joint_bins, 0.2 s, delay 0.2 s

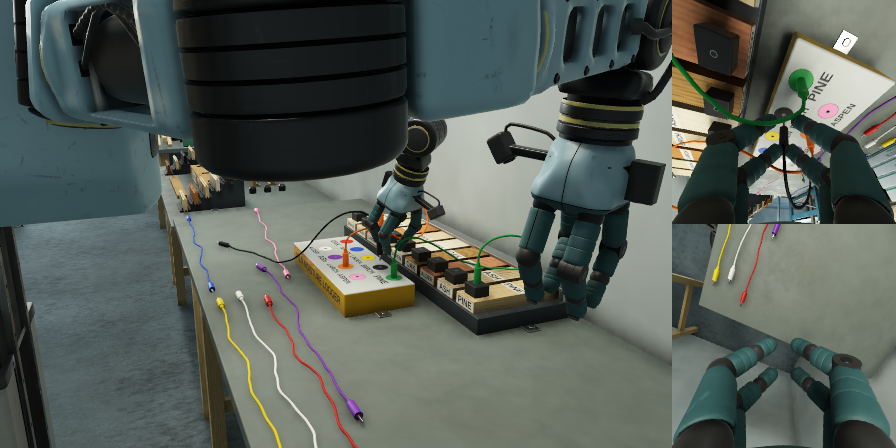R joints 84 76 -80 103 95 -94 2, 441 -365 228, -4 8 -100, 91 42 0, 14, tips 19 -15 131, 19 15 131, -19 15 131, -19 -15 131. L joints 74 21 -86 67 68 -102 66, 529 188 104, -12 35 -93, -94 -34 0, 14, tips 19 15 131, 19 -15 131, -19 -9 130, -19 9 130. Torso joints 741. Base. Camera 101 -731 419, 32 91 -27, 94 -34 -2

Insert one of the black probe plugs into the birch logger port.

128 128 128 128 128 128 128 32 128 128 128 128 128 128 128 128 128 128 128 128 126 127 127 125 127 131 127 31 128 128 128 128 128 128 128 128 128 128 128 128 128 128 128 128
